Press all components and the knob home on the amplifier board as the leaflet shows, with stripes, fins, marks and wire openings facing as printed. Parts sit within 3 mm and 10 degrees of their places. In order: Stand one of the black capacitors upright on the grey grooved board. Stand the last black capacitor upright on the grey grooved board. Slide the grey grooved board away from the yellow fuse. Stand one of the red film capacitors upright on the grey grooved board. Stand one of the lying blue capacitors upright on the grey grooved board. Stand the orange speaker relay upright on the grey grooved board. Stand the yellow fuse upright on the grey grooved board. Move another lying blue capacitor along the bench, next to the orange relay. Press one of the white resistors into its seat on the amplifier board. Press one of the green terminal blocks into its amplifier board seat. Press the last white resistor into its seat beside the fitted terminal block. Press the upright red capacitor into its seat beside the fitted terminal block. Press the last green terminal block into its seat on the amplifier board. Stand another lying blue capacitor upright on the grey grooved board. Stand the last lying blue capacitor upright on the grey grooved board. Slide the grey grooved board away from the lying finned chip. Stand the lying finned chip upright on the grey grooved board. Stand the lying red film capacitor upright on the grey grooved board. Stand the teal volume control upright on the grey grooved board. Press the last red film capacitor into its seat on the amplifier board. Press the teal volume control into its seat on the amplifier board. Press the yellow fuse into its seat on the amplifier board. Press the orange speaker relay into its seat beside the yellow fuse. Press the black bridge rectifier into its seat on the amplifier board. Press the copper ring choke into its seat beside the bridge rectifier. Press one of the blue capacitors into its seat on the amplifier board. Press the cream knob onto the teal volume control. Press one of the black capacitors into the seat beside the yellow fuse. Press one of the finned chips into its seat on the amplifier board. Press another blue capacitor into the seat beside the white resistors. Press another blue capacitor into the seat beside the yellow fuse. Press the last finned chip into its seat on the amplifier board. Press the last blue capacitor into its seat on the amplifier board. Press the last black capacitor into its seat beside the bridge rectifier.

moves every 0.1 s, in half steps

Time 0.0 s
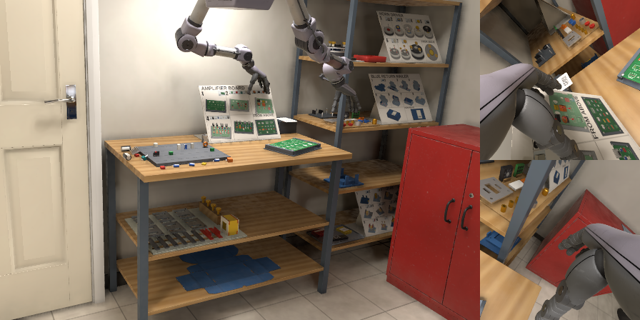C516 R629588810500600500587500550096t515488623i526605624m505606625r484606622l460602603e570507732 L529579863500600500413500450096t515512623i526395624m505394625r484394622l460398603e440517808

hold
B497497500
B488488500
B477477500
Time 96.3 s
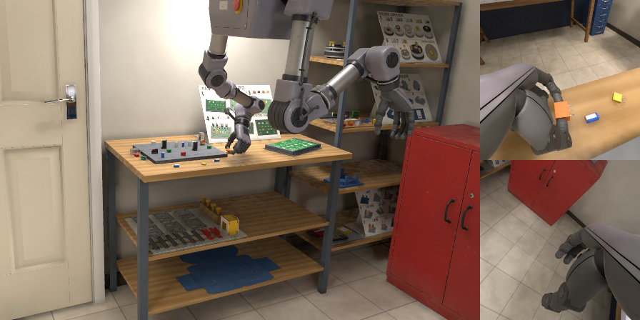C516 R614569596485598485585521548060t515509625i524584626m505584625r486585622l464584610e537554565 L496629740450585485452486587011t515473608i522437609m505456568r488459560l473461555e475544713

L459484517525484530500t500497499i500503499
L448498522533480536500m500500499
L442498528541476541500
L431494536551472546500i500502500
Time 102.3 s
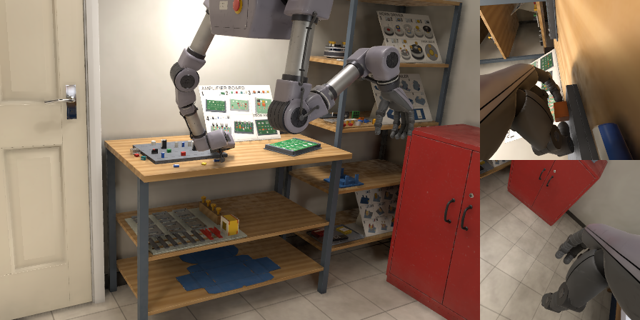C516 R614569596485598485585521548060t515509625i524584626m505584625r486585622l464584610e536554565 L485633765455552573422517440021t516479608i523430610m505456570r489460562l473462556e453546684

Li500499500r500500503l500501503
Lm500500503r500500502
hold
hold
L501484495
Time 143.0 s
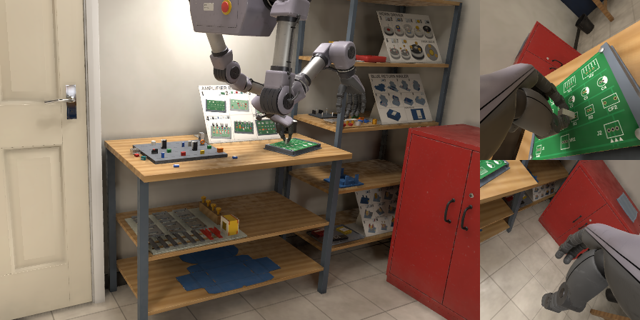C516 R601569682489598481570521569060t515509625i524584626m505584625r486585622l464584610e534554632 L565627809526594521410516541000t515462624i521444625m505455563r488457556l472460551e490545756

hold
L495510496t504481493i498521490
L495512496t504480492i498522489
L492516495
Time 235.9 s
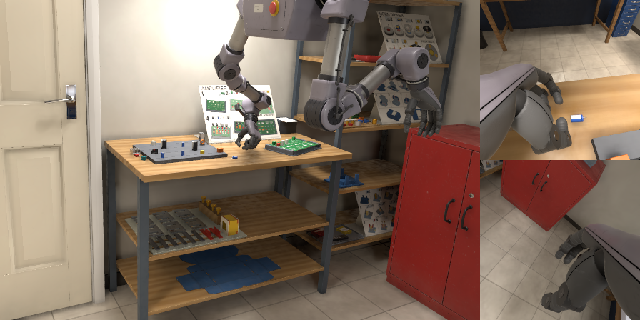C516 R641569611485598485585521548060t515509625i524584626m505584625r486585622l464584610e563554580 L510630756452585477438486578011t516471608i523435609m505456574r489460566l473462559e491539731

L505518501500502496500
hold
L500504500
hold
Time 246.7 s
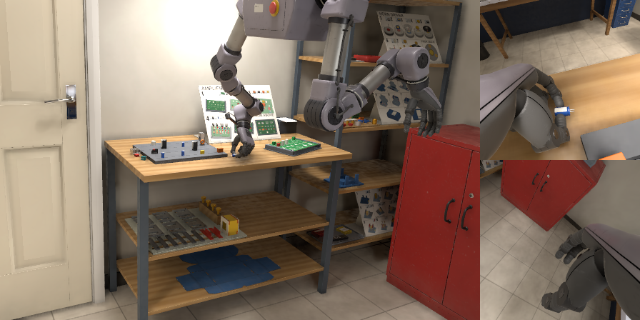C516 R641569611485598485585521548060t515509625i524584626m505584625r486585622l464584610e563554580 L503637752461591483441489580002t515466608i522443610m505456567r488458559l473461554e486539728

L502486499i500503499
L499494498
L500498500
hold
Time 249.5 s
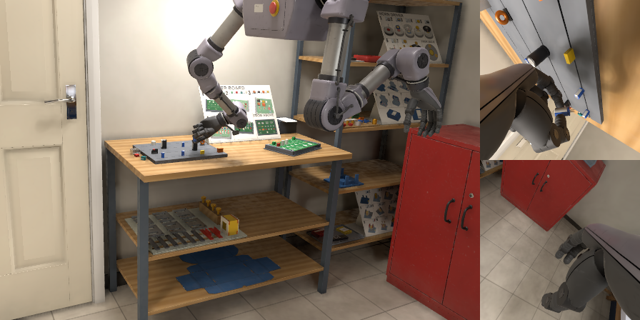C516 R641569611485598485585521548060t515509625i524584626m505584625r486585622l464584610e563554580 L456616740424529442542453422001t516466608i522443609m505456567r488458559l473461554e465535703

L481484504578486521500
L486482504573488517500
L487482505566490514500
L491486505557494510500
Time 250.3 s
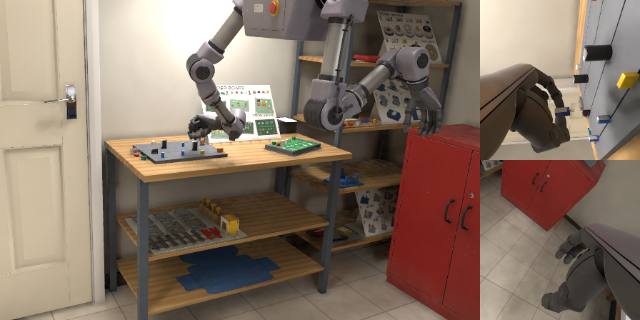C516 R641569611485598485585521548060t515509625i524584626m505584625r486585622l464584610e563554580 L453616743422553467552525418001t516466608i522443609m505456567r488458559l473461554e466538693

L500526500m500500501r500500501
L499516498502500499500l500500501
L500508500
L500502500500500500500
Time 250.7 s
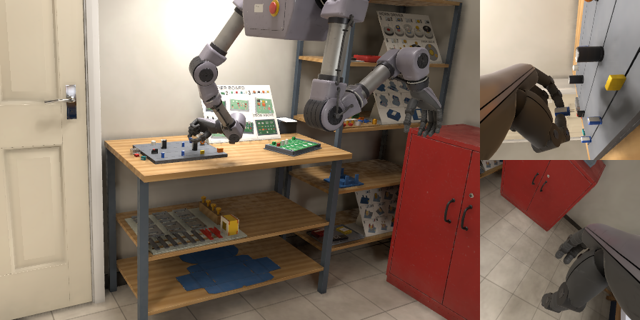C516 R641569611485598485585521548060t515509625i524584626m505584625r486585622l464584610e563554580 L453619743422554468552526418002t516466608i522443609m505456568r488458560l473461555e469540692

hold
L500502500
L499520503496496505500
L499540503492492510500
L504546502
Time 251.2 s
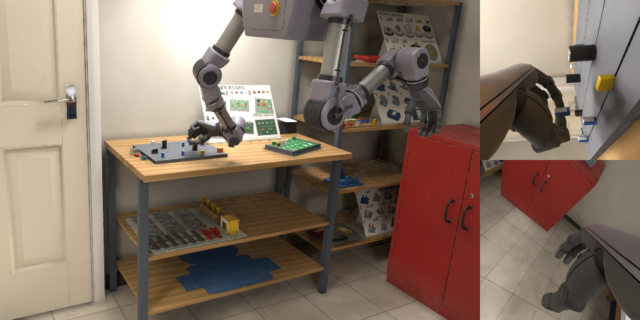C516 R641569611485598485585521548060t515509625i524584626m505584625r486585622l464584610e563554580 L452621743422551465553525419002t516466608i522443609m505456568r488458560l473461555e475544694

L503540501
L499530498500500500500
L500520500
L500512500
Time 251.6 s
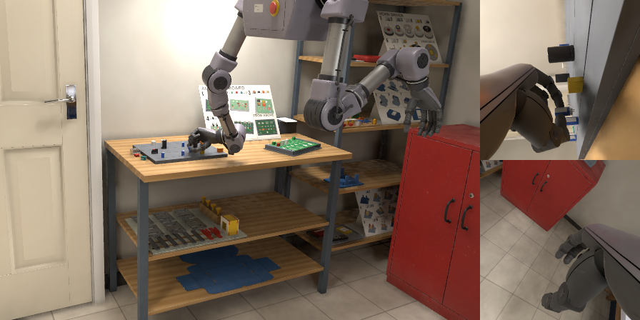C516 R641569611485598485585521548060t515509625i524584626m505584625r486585622l464584610e563554580 L453629743421548462554525419002t516466608i522443609m505456568r488458560l473461555e482547696

L500508500
L500506500
hold
L500502500
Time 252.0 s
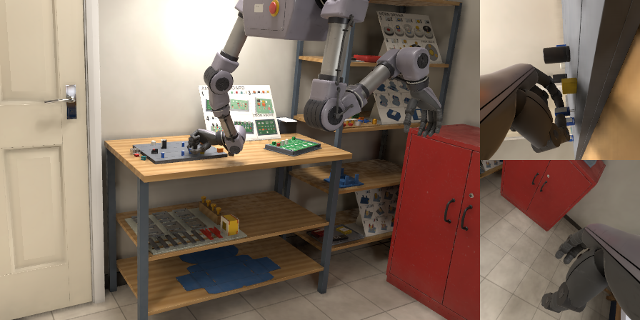C516 R641569611485598485585521548060t515509625i524584626m505584625r486585622l464584610e563554580 L453631743421549463554525419002t516466608i522443609m505456568r488458560l473461555e483548696

L500504500
hold
hold
hold
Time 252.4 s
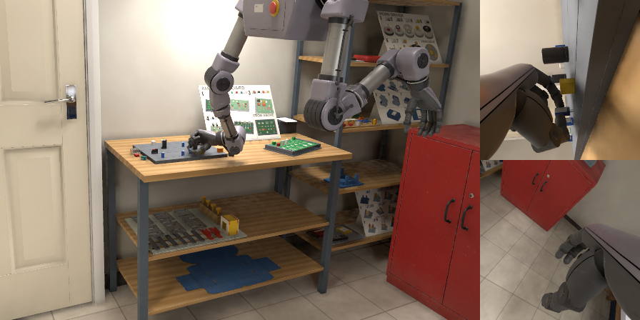C516 R641569611485598485585521548060t515509625i524584626m505584625r486585622l464584610e563554580 L453631743421549463554525419002t516466608i522443609m505456568r488458560l473461555e484548696

L500502500
L500506500
L500508500
L500506500
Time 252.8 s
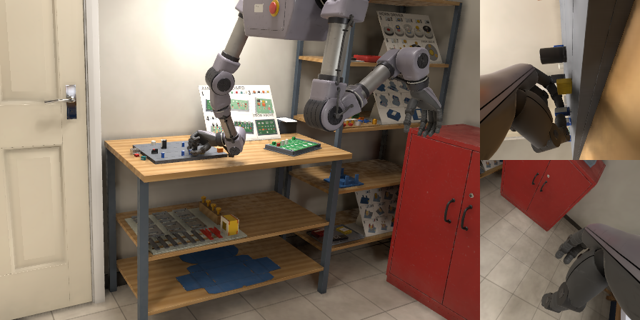C516 R641569611485598485585521548060t515509625i524584626m505584625r486585622l464584610e563554580 L453632743421549463554525419002t516466608i522443609m505456568r488458560l473461555e485549696

hold
Lt501498499
Lt500499500i500501500
Lt500501500i500499500
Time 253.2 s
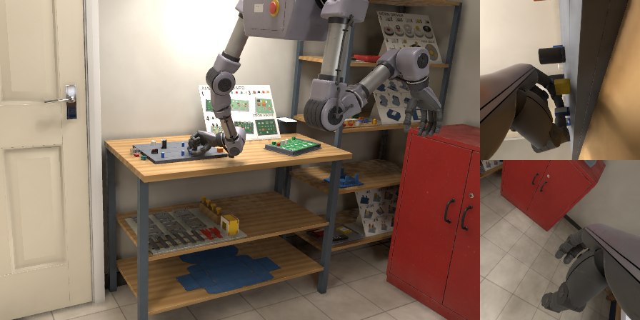C516 R641569611485598485585521548060t515509625i524584626m505584625r486585622l464584610e563554580 L453632743421549463554525419002t516466608i522443609m505456568r488458560l473461555e485549696

hold
Lt500501500i500499500
Lt500501500i500499500
Lt500504500i500497500
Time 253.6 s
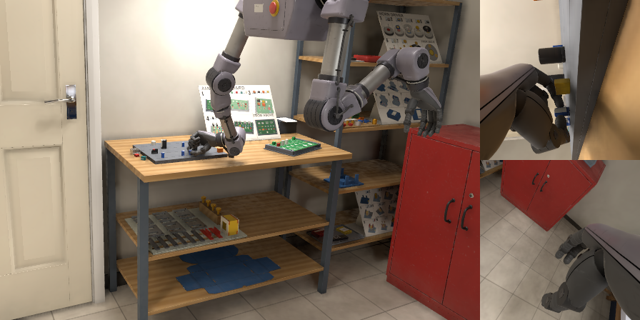C516 R641569611485598485585521548060t515509625i524584626m505584625r486585622l464584610e563554580 L453632743421549463554525419004t515468608i522442609m505456568r488458560l473461555e485549696

Lt500505500i500494500m500500502r500501502l500500501
Lm500500504r500501504l500501503
Li500496500m500500505r500501504l500501504
Lm500500504r500501503
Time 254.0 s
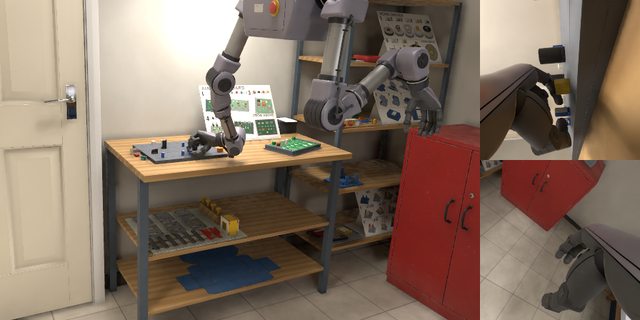C516 R641569611485598485585521548060t515509625i524584626m505584625r486585622l464584610e563554580 L453632743421549463554525419011t515472608i522436609m505456571r489459563l473462557e485549696

Lr500500502
Ll500500501
Lm500500501r500500501
hold
L502498499
L505484501
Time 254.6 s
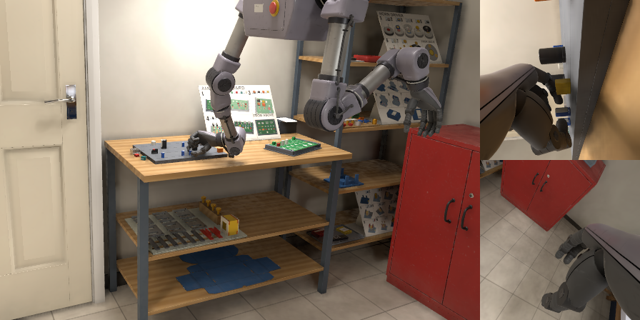C516 R641569611485598485585521548060t515509625i524584626m505584625r486585622l464584610e563554580 L453632743421549463554525419012t515473608i523435609m505456574r489460566l473462560e485549696

L510468501
L514446503
L516434504
L511438503
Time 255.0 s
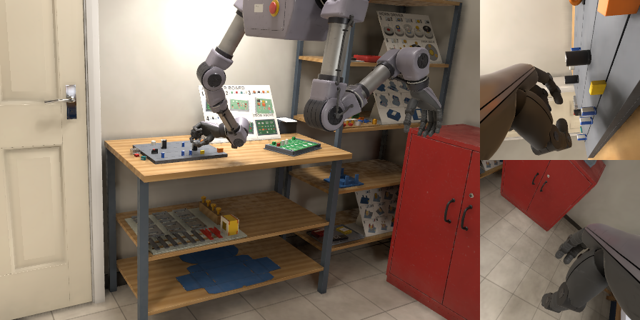C516 R641569611485598485585521548060t515509625i524584626m505584625r486585622l464584610e563554580 L456621744421549463554525419012t515473608i523435609m505456574r489460566l473462560e476545694

L504450500
L500470500
hold
hold
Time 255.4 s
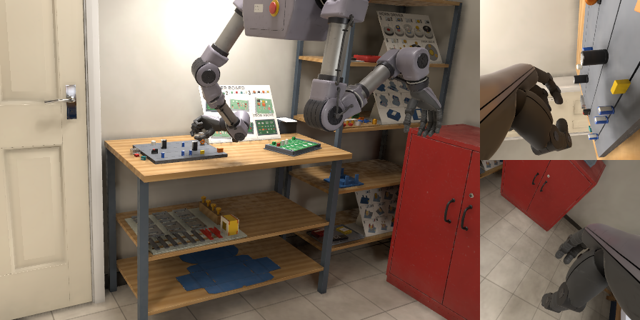C516 R641569611485598485585521548060t515509625i524584626m505584625r486585622l464584610e563554580 L456615744421549463554525419012t515473608i523435609m505456574r489460566l473462560e471541694

hold
Li500500501
Lt513493503i501490505m500500505r500500501
Lt535476500i503468509m500489532r500501516l500501506
Lt546458489i505443501m500446551r499475548l499493528
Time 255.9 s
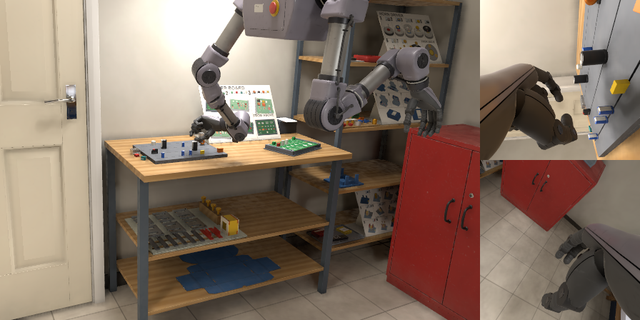C516 R641569611485598485585521548060t515509625i524584626m505584625r486585622l464584610e563554580 L456616744421549463554525419011t531465612i524422616m505456585r489461570l473463561e471542694

Lt535445473i507436482m500403528r494423547l492456543
Lt505445466m500404492r492402516l484421522
Lt489463475r493426486l485430499
Lt492486491m500488491
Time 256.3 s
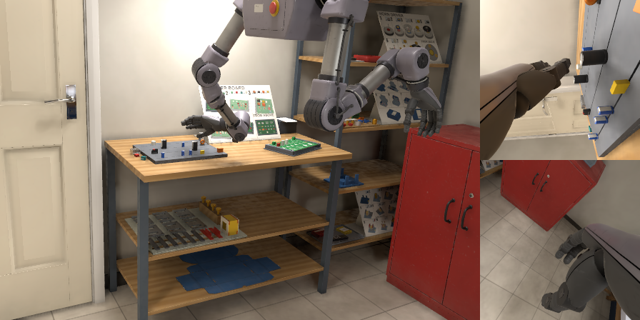C516 R641569611485598485585521548060t515509625i524584626m505584625r486585622l464584610e563554580 L456616744421549463554525419031t562401577i530359599m505351607r481367609l459392597e471542694

Lt496499501i500503504m500509507r499491492l498491493
Lt495508510i499510510m500550522r502522513l501503502
Lt488514515i497522518m500594498r507577512l509541514
Lt480519514i497524517m500592456r508600474l516576492
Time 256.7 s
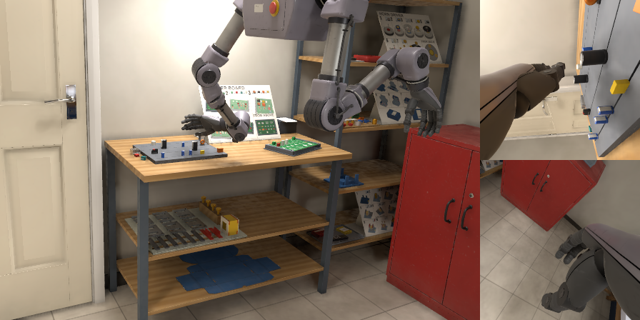C516 R641569611485598485585521548060t515509625i524584626m505584625r486585622l464584610e563554580 L456616744421549463554525419003t553406586i529369609m505406626r484392619l460396599e471542694

Lt481517511i498519511m500555442r505571440l514569460
Lt487508503i499510505r501525447
Lt494504501i499505502m500501488l501506472
Lm500500494r500499494
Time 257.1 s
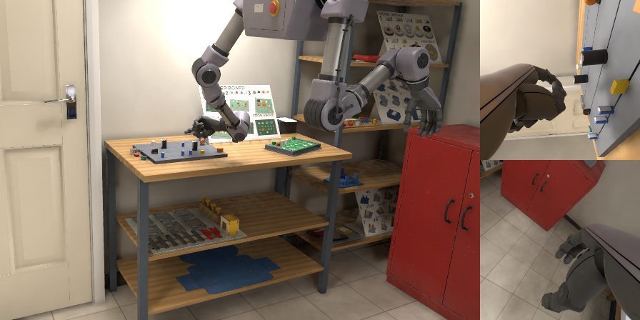C516 R641569611485598485585521548060t515509625i524584626m505584625r486585622l464584610e563554580 L456616744421549463554525419000t534420594i527388621m505461568r489463560l473464559e471542694

L500498500t499501500m500499495l500499495
L501486502t499501500
L501474509502498496500
L507476535511496484500
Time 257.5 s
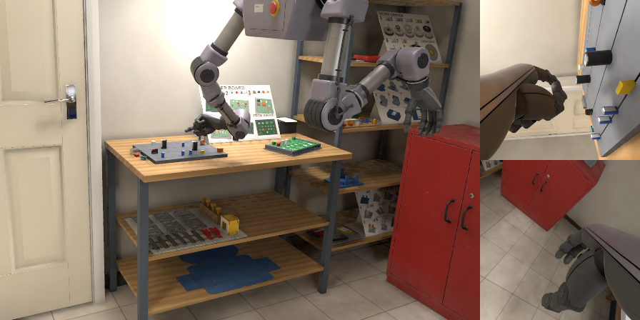C516 R641569611485598485585521548060t515509625i524584626m505584625r486585622l464584610e563554580 L457614744421549463554525420000t533422594i527389621m505460564r489462558l473464554e469540695

L515488568522494471500
L533504602534490456500
L545516622540486446500
L559516630543480439500
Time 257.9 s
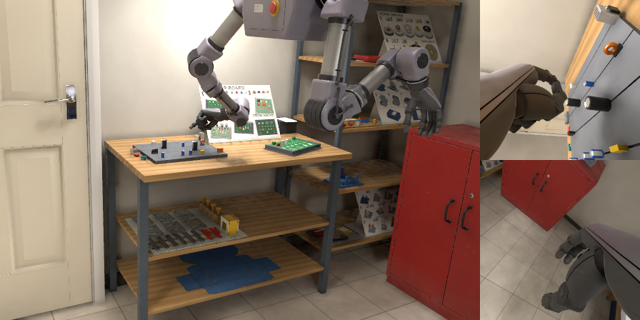C516 R641569611485598485585521548060t515509625i524584626m505584625r486585622l464584610e563554580 L461614760438572470564525428000t533422594i526389621m505460564r489462558l473464554e465534708

L568508630542476438500
L574496624540474439500
L576486616535472442500
L564482588526476454500
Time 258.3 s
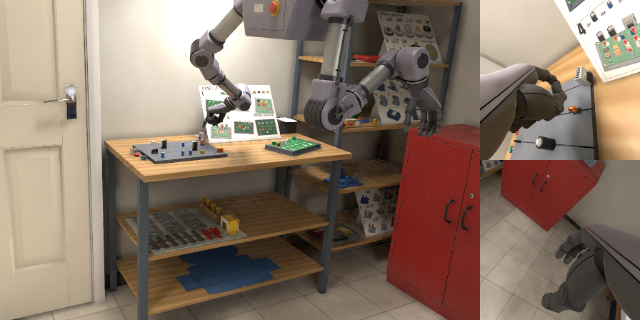C516 R641569611485598485585521548060t515509625i524584626m505584625r486585622l464584610e563554580 L478615790484598491586510449000t533422594i526389621m505460564r489462558l473464554e465526726

L550482564519482465500
L528490532511490479500
hold
L500500500
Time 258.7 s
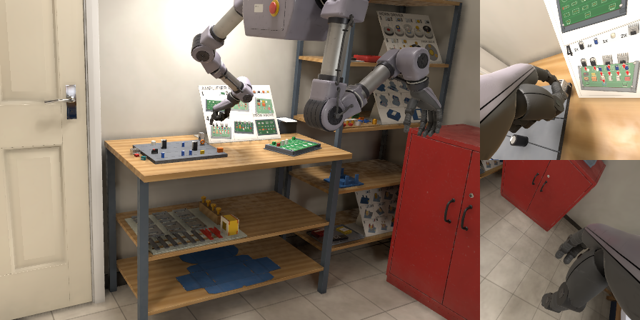C516 R641569611485598485585521548060t515509625i524584626m505584625r486585622l464584610e563554580 L486613799500600500591500458000t533422594i526389621m505460564r489462558l473464554e466522732

hold
B500501501
B496505510
B490512527
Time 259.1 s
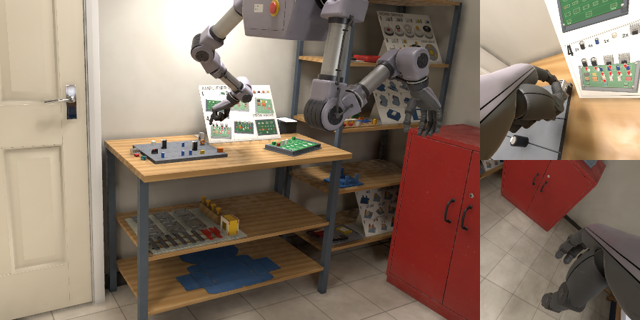C516 R641569612485598485585521549060t515509625i524584626m505584625r486585622l464584610e563554580 L484613799500600500591500458000t533422594i526389621m505460564r489462558l473464554e464522732

B483519546
B478525559
B477527562
B478526559
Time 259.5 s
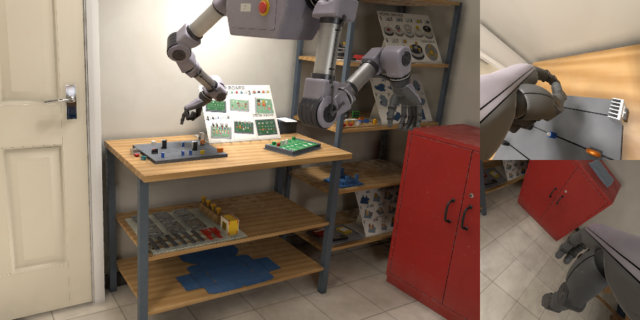C516 R631569632487598482576521561060t515509625i524584626m505584625r486585622l464584610e559554589 L447613793500600500596500473000t533422594i526389621m505460564r489462558l473464554e439522723

B481521550
B487514534
hold
hold
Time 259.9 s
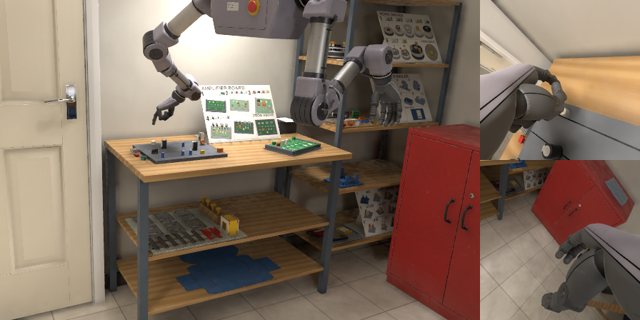C516 R622569644489598481569521569060t515509625i524584626m505584625r486585622l464584610e555554594 L422613785500600500599500483000t533422594i526389621m505460564r489462558l473464554e421522715

hold
hold
hold
hold
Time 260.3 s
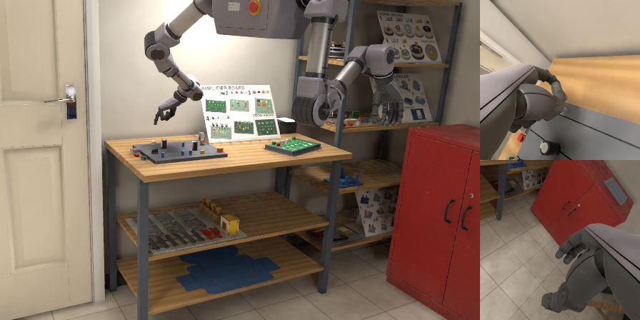C516 R623569644489598481569521569060t515509625i524584626m505584625r486585622l464584610e556554594 L424613786500600500598500482000t533422594i526389621m505460564r489462558l473464554e423522715

L500502500
L498514501
L498526501
L500542500
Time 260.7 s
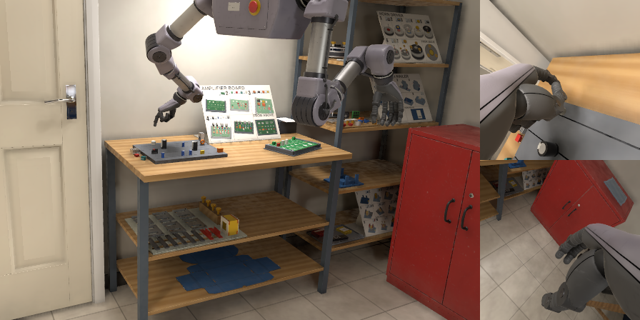C516 R623569644489598481569521569060t515509625i524584626m505584625r486585622l464584610e556554594 L424616786500600500598500483000t533422594i526389621m505460564r489462558l473464554e425525714

L502550499
L503546498
L502534499
L499520498
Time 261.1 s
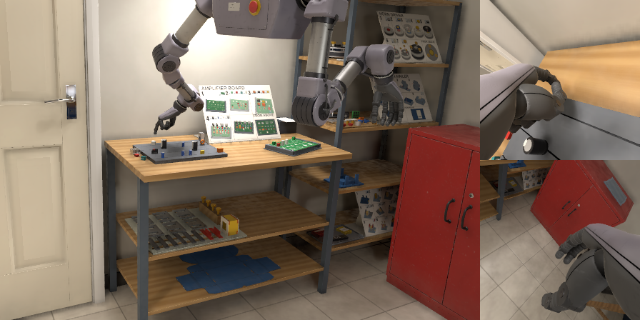C516 R623569644489598481569521569060t515509625i524584626m505584625r486585622l464584610e556554594 L424625785500600500598499482000t533422594i526389621m505460564r489462558l473464554e432533712

hold
hold
hold
L498520501
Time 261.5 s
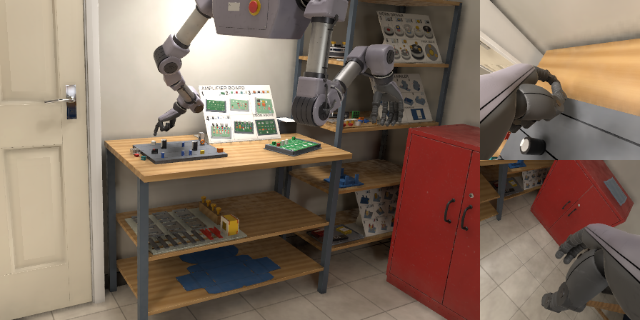C516 R623569644489598481569521569060t515509625i524584626m505584625r486585622l464584610e556554594 L424626785500600500598500482000t533422594i526389621m505460564r489462558l473464554e433534712

L498542501501500502500
L503550501
L503542501
L500528500
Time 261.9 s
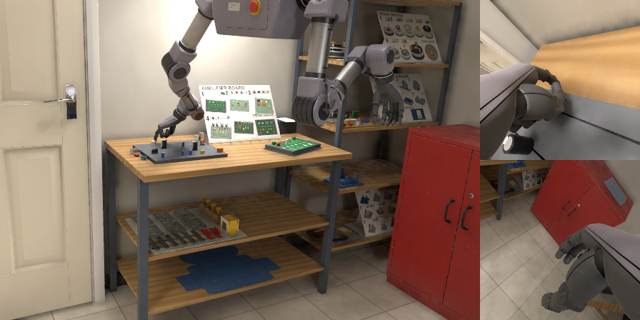C516 R623569644489598481569521569060t515509625i524584626m505584625r486585622l464584610e556554594 L424634786500600500598500482000t533422594i526389621m505460564r489462558l473464554e442540713

L501518497
L506508494
L511502491
L516498488
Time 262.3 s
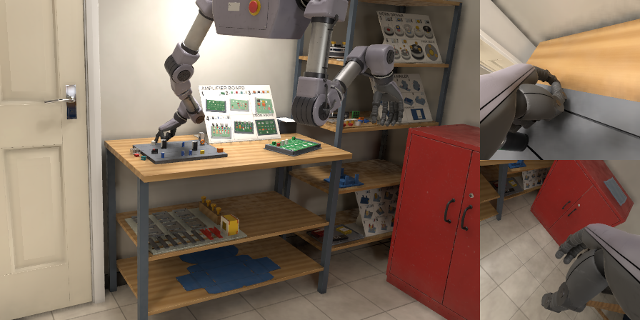C516 R623569644489598481569521569060t515509625i524584626m505584625r486585622l464584610e556554594 L425637785500600500598500482000t533422594i526389621m505460564r489462558l473464554e444541713

L517500485
L517502485i500502501
L518502487
L518500487
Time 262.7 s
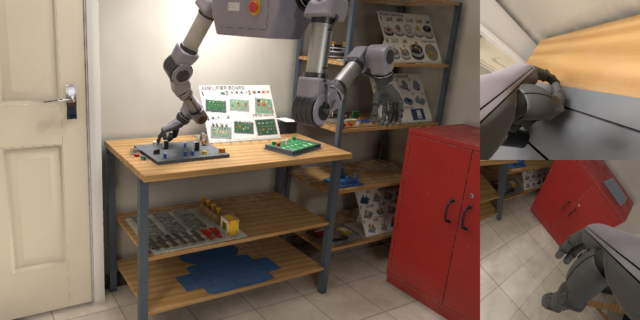C516 R623569644489598481569521569060t515509625i524584626m505584625r486585622l464584610e556554594 L428636782499600500598501482000t533422594i527388621m505460564r489462558l473464554e444542710

L517500485i500503501
L517500485i500504501
L518502487
L518502487i500503501
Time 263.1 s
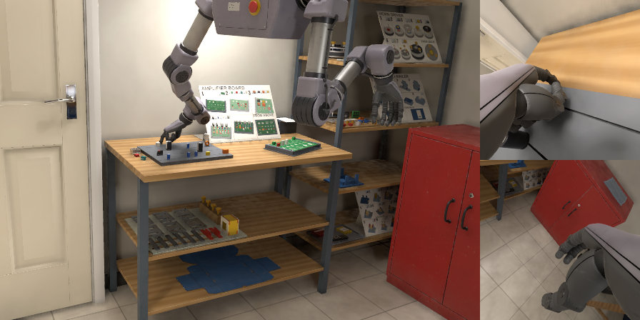C516 R623569644489598481569521569060t515509625i524584626m505584625r486585622l464584610e556554594 L432636779499600500598501482000t533422594i526390621m505460564r489462558l473464554e443542708

L518500487
L517500485
L515502486
L518502487i500503501
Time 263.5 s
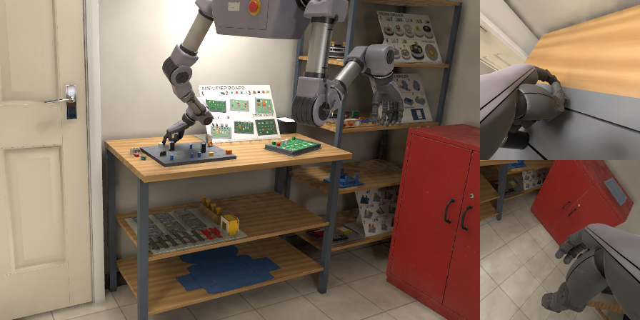C516 R623569644489598481569521569060t515509625i524584626m505584625r486585622l464584610e556554594 L435636777499600500598501482000t533422594i526390621m505460564r489462558l473464554e444543705

L516500488
L511500491
hold
L498498504i500502501
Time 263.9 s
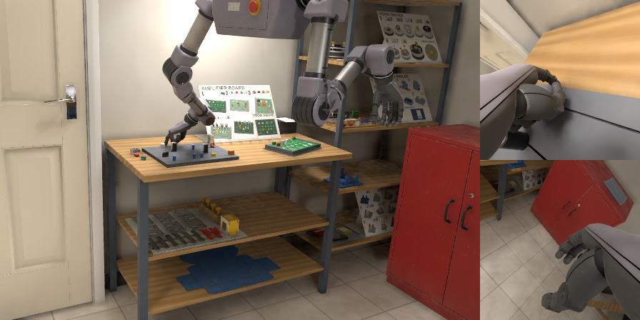C516 R623569644489598481569521569060t515509625i524584626m505584625r486585622l464584610e556554594 L437636775499600500598501482000t533422594i526391621m505460564r489462558l473464554e444543704

L494494506
L496480505i500501501
L497464502i500498500
L497446502i500498499
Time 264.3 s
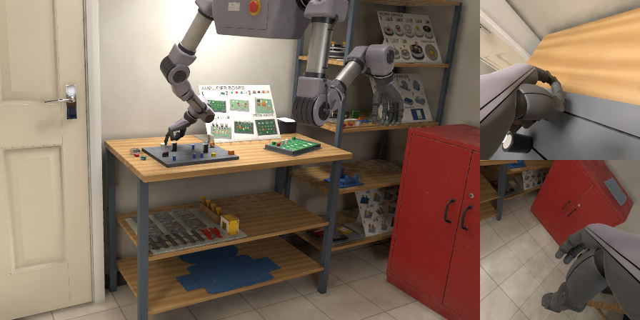C516 R623569644489598481569521569060t515509625i524584626m505584625r486585622l464584610e556554594 L437632776499600501598501482000t533422594i526391622m505460564r489462558l473464554e440541704

L498436501
L500434500
L500440500
L500464500
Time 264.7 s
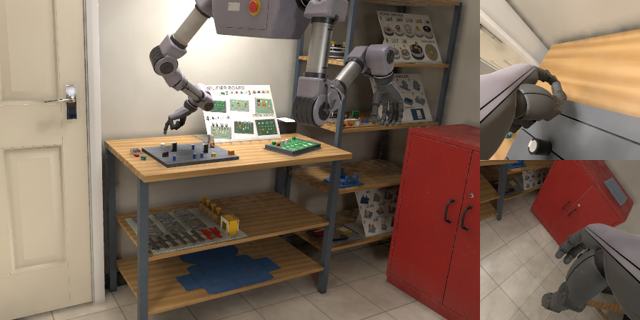C516 R623569644489598481569521569060t515509625i524584626m505584625r486585622l464584610e556554594 L437621776499600501598501482000t533422594i526390621m505460564r489462558l473464554e429533705

L500488500
hold
hold
L498490501
